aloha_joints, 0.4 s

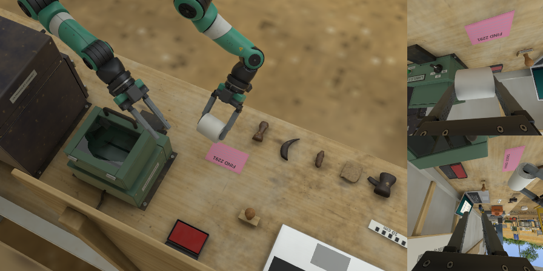R joints -54 17 74 0 -36 0, 328 247 308, 48 66 -57, -81 59 0, 30. L joints 76 14 39 -131 78 50, 225 365 149, 67 -40 -63, 51 86 0, 70. Torso joints 623. Base. Camera 824 470 1277, -45 -10 -89, -14 99 -4
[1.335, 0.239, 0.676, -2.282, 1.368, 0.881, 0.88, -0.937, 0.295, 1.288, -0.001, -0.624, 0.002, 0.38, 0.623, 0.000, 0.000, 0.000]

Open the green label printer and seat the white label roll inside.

[1.332, 0.242, 0.674, -2.279, 1.368, 0.882, 0.75, -0.937, 0.300, 1.283, 0.000, -0.621, 0.001, 0.38, 0.623, -0.055, -0.079, 0.025]
